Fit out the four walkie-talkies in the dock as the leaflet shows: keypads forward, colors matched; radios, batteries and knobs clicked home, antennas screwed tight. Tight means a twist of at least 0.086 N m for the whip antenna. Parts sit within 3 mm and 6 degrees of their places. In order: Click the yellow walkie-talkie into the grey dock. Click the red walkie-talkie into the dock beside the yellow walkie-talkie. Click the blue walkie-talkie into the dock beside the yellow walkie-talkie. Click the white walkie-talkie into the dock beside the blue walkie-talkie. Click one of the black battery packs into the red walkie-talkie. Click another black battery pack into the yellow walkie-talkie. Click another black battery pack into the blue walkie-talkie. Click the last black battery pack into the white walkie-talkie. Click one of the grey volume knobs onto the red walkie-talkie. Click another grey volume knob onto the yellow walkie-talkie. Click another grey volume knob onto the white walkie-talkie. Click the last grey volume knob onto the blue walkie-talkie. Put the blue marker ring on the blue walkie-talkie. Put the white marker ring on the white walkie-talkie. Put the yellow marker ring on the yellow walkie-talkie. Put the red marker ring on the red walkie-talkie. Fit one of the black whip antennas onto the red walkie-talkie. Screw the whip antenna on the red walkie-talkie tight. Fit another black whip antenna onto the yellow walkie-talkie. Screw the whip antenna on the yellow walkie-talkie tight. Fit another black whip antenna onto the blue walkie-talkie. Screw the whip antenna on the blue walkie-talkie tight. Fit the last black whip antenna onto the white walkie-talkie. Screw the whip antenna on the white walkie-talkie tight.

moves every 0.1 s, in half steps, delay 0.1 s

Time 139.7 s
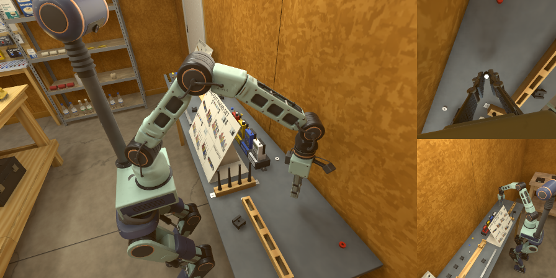C538 R566662379500600499449500414015e488550388

R461446597
R461452601
R461458603500498502500
R460460605
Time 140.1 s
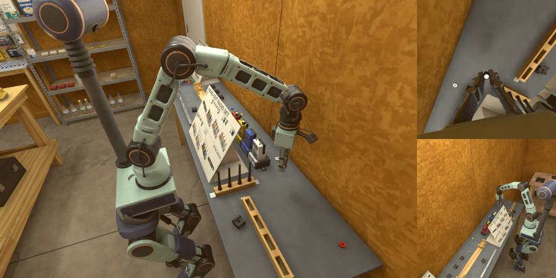C538 R557649400500600500450500413015e477542397

R459464603502498502500
R459472601502498502500
R463482597
R471496572500498500500
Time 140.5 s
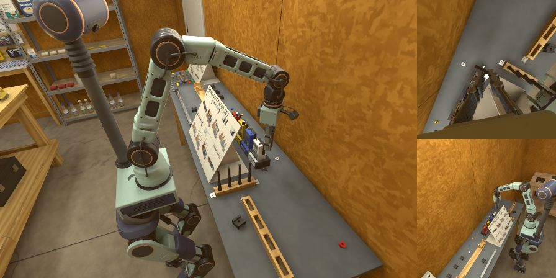C538 R548642422499600500452500413015e469538403

R481504546
R492504522
hold
hold
